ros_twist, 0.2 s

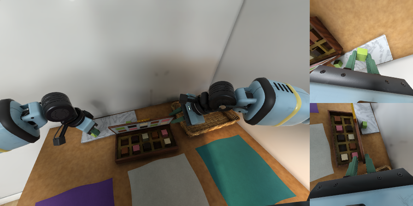R 502 -119 149, 30 55 -78, 90 10 42, 22. L 516 241 79, 20 -11 -97, 52 86 1, 29. Base. Head -6 43. Camera 200 -9 526, 73 -7 -68, -10 -99 0

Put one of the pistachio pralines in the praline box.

right_twist: {linear: {x: 0.000, y: 0.000, z: 0.000}, angular: {x: 0.00, y: 0.00, z: 0.00}}
right_gripper: {position: 0.022}
left_twist: {linear: {x: -0.190, y: -0.001, z: 0.020}, angular: {x: 0.01, y: -0.04, z: 0.16}}
left_gripper: {position: 0.028}
cmd_vel: {linear: {x: 0.000, y: 0.000}, angular: {z: 0.00}}
head: {pan: 0.00, tilt: 0.00}
